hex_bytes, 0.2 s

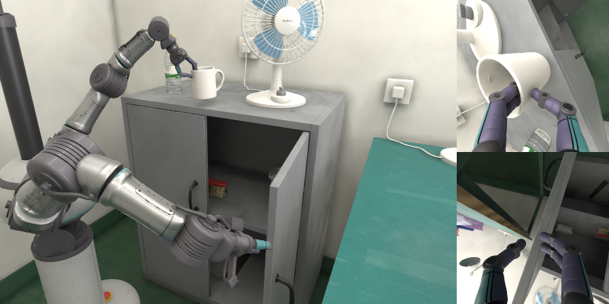R 63 388 479, 63 53 56, -77 40 49, 16, tips 0 -14 96, 8 13 97, -8 13 97. L -118 159 1034, 50 83 23, -76 55 -35, 0, tips 0 2 92, 8 -8 96, -8 -7 95. Camera 677, 0 38 92, 100 0 0

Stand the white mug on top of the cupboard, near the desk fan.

800800800800800800CD58008008008008008008008008007617AB88D800800800FFF800800800800800800800800800
